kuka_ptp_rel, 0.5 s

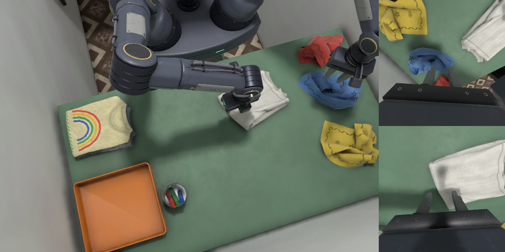R joints -4 61 43 99 -63 65 -105, 407 40 72, 0 0 -100, -8 100 0, 50. L joints -17 23 -41 102 -5 53 -57, 424 351 162, 0 0 -100, -63 -77 0, 30. Torso joints 496. Base. Camera 653 -196 984, -24 7 -97, 29 96 0

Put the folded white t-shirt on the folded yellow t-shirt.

R: PTP_REL {A1 1.40, A2 1.99, A3 1.54, A4 0.25, A5 -2.68, A6 0.84, A7 -11.36}
L: PTP_REL {A1 0.21, A2 -0.07, A3 0.08, A4 0.03, A5 0.24, A6 0.04, A7 -0.26}
